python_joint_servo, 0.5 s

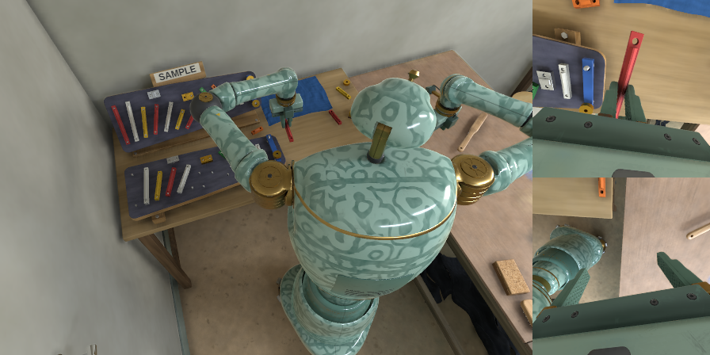R joints 97 73 -86 127 127 -111 57, 389 -311 175, 1 1 -100, 56 -83 0, 110. L joints 106 41 -104 104 121 -95 103, 490 188 143, 1 -1 -100, 23 -97 1, 13. Torso joints 297. Base. Camera -383 218 1120, 54 4 -84, 0 -100 -5
right.servo_j([1.696, 1.267, -1.508, 2.225, 2.211, -1.940, 0.991])
right.gripper.move(0.110)
left.servo_j([1.851, 0.720, -1.814, 1.814, 2.120, -1.653, 1.805])
left.gripper.move(0.013)
torso.move(0.297)
base.move(0.000, 0.000, 0.000)

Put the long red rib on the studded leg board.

right.servo_j([1.697, 1.267, -1.509, 2.225, 2.211, -1.941, 0.992])
left.servo_j([1.842, 1.063, -1.802, 1.872, 2.111, -1.721, 1.499])
left.gripper.move(0.000)
